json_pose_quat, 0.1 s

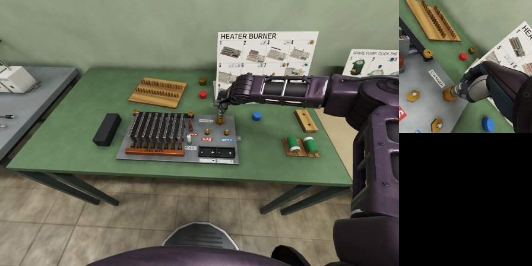R 574 -60 89, 1 3 -100, 96 27 2, 14, tips 13 29 104, 19 56 105, 3 56 103, -9 34 56, -18 33 50. Base. Camera 125 3 535, 59 4 -81, 6 -100 0
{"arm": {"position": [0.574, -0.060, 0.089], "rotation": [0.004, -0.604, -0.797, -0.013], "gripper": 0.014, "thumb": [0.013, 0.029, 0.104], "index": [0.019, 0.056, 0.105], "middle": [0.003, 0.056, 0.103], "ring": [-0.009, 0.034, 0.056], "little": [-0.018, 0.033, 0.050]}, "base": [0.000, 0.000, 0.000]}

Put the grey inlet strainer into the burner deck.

{"arm": {"position": [0.574, -0.060, 0.082], "gripper": 0.000, "thumb": [0.013, 0.041, 0.100], "index": [0.019, 0.050, 0.103], "middle": [0.004, 0.050, 0.101], "ring": [-0.009, 0.034, 0.055], "little": [-0.017, 0.033, 0.050]}}
